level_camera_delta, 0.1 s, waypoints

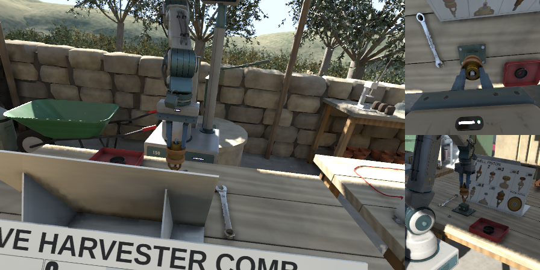R -49 271 561, 0 100 0, -100 0 5, 31. Base. Camera 442, 4 39 92, 99 -10 0

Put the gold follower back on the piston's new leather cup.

R500500500500500500513 B500500500
